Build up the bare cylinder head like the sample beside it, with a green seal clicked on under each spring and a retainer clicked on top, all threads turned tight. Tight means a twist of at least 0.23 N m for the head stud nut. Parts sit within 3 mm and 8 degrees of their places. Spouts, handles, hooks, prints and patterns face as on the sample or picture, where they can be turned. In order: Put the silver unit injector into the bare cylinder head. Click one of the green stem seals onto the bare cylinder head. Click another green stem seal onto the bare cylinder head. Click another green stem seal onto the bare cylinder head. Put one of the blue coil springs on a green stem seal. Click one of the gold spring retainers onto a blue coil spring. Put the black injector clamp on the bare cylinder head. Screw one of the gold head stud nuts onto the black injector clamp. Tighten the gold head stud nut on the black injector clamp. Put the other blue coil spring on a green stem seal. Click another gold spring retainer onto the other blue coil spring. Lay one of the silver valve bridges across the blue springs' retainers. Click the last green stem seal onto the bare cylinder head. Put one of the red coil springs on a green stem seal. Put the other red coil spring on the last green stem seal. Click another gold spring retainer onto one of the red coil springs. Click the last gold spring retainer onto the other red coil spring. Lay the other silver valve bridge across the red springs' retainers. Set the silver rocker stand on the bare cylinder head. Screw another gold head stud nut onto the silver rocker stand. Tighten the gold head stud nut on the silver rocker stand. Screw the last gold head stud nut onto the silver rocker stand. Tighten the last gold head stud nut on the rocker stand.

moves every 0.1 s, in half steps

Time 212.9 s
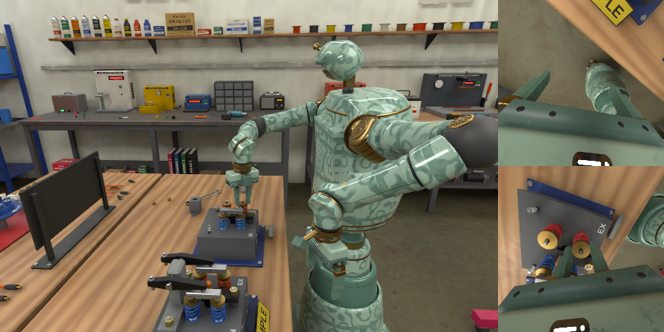C521 R490634495499600501590501544032e504578567 L541638400500600500469500595110e593541373

hold
hold
R500502500500502500510
R500502500501502502508
hold
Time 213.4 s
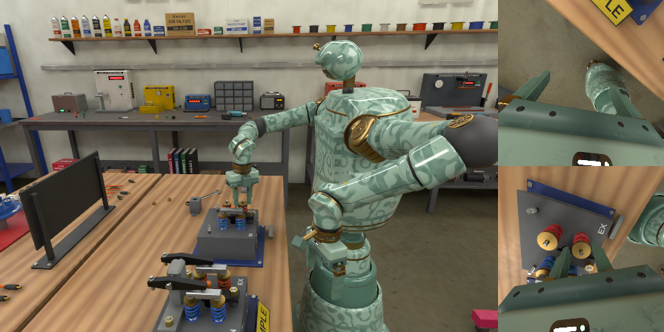C521 R490635495498600501590501543040e504578567 L541638400500600500469500595110e593541373

hold
R501490502
R501478502
R501476502500500500472
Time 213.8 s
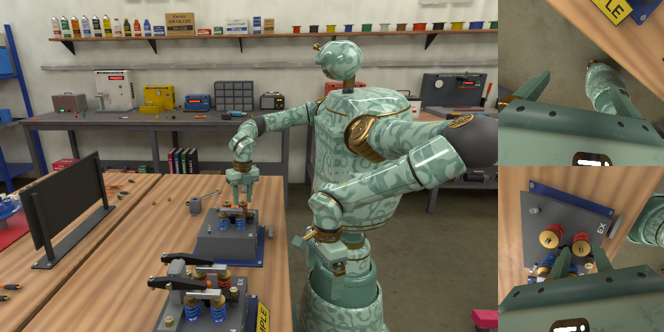C521 R490632496498600501590502543026e504577567 L541638400500600500469500595110e593541373

R500486500
hold
hold
R501502502
R501510502
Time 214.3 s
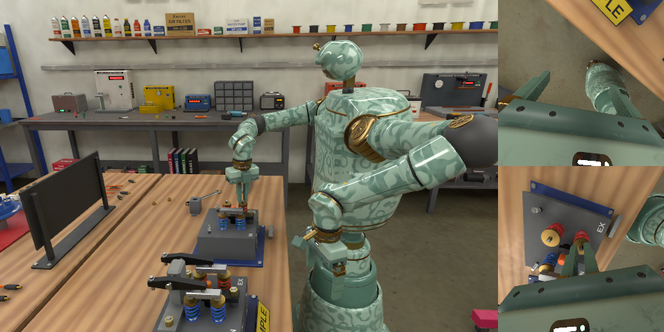C521 R490631496498600501590501543012e503576567 L541638400500600500469500595110e593541373

R501518502
R500524500
R500526500
R500534500
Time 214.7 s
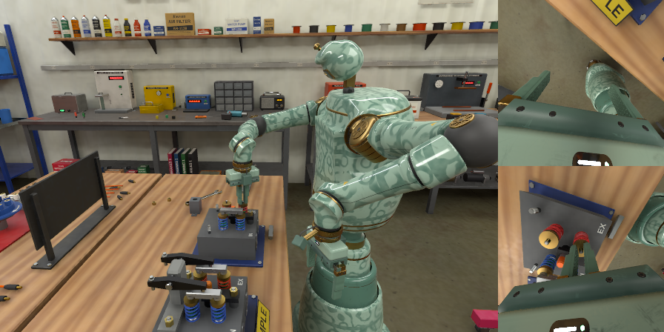C521 R490633496498600501590502543012e504577567 L542638400500600500469500595110e593541373

R500536500
hold
hold
R500506500
R503474501502496499511
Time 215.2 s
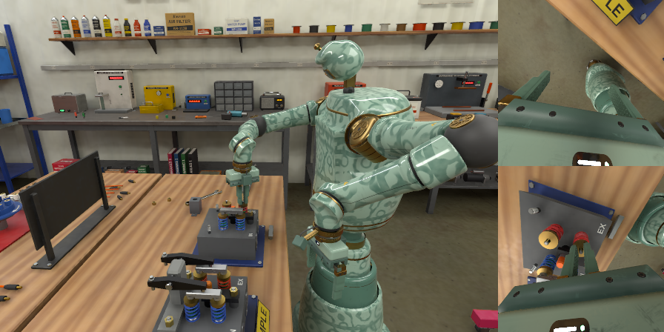C521 R490633496498600501590502543012e504577567 L542638400500600500469500595110e593541373

R513438502503486501500
R530422507505472504520
R555466513509456506500
R569526517511442510520
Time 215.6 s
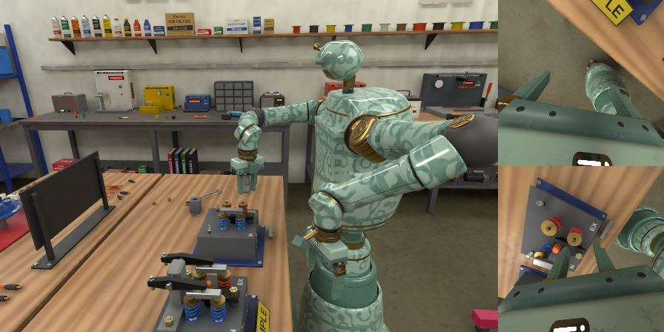C521 R494622496496600503583501555043e502568567 L541638400500600500469500595110e594541373

R571566517511436510500
R566578516511434510520
R559584513510436513500
R551590511507436515515
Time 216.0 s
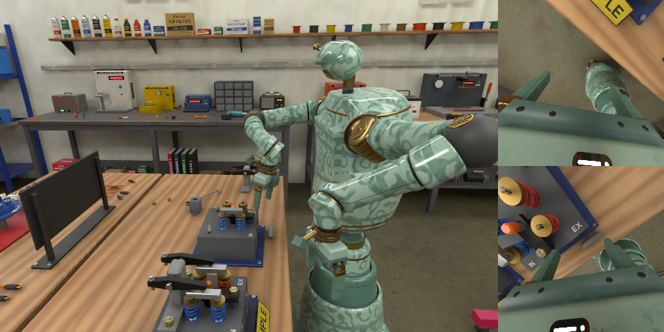C521 R510638500484598508545500589083e503572566 L541638400500600500469500595110e593541373

R541592510503442512500
R533588508504452510500e505524485
R520572506501472506500e505520485
R509550504
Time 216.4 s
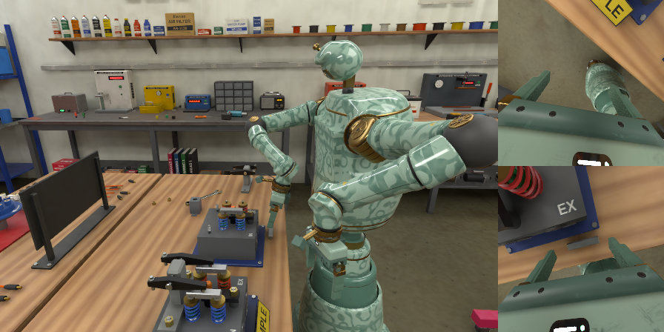C521 R516656502475597503512500599099e504578563 L541638400500600500469500595110e593541373

R504532502
R501518502500500500500
R499510503
hold
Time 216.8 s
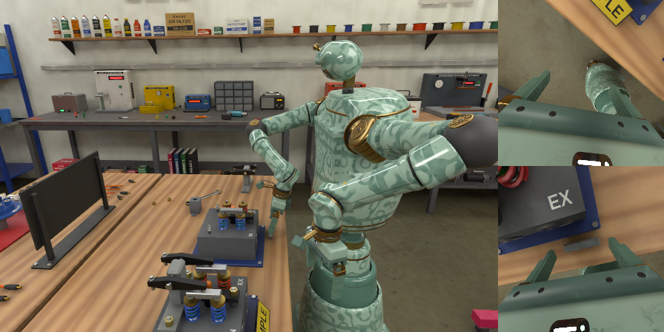C521 R517661502475597503511500599099e505581563 L541638400500600500469500595110e593541373

R500502500
hold
hold
hold
R500516500500498500493
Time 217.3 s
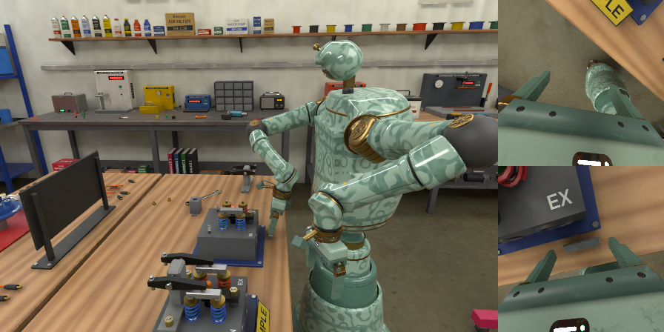C521 R517661502475597503512500599099e505581563 L541638400500600500469500595110e593541373

R500532500500498500489
R500536500500498500500
R498530501500498500500
hold
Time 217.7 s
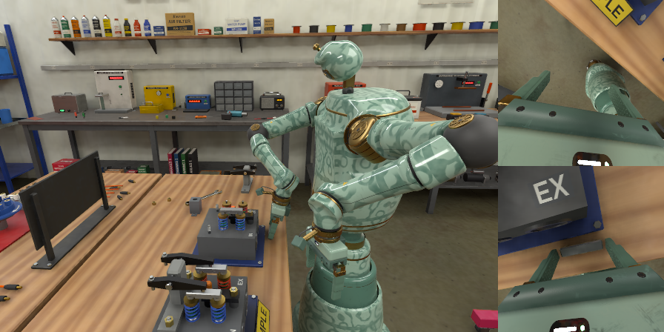C521 R517668502475597503510500600088e506586563 L541638400500600500469500595110e593541373

R500504500
hold
R500500500500500500460
R500500500500500500460
